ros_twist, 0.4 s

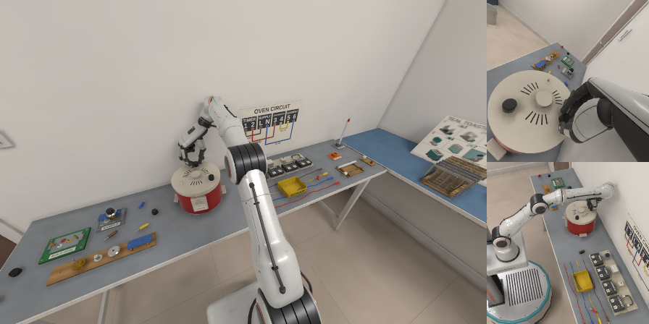R 717 98 177, -1 0 -100, -7 100 0, 19, tips 21 46 177, 34 87 179, 9 86 178, -14 57 93, -30 56 84. Camera 22 124 682, 73 -30 -61, -38 -92 0

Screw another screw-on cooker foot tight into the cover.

twist: {linear: {x: 0.001, y: 0.000, z: 0.001}, angular: {x: 0.00, y: 0.00, z: -0.10}}
gripper: {position: 0.003}
thumb: {thumb_x: 0.003, thumb_y: 0.017, thumb_z: -0.006}
index: {index_x: -0.002, index_y: -0.008, index_z: -0.004}
middle: {middle_x: -0.001, middle_y: -0.009, middle_z: -0.004}
ring: {ring_x: 0.000, ring_y: 0.000, ring_z: -0.013}
little: {little_x: 0.002, little_y: 0.003, little_z: -0.010}
